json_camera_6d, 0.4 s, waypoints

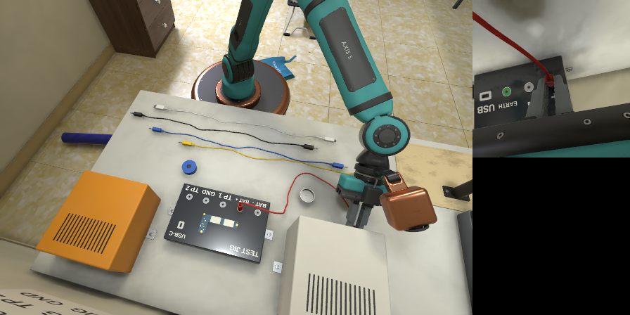R 279 168 537, -18 96 19, 97 20 -12, 11. Camera 607, -1 -49 -87
{"arm": {"position": [0.279, 0.168, 0.537], "rotation": [0.157, -0.165, 0.974, 0.971, 0.204, -0.122], "gripper": 0.011}}

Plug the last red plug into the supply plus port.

{"arm": {"position": [0.278, 0.170, 0.537], "rotation": [0.156, -0.157, 0.975, 0.971, 0.203, -0.123], "gripper": 0.000}}
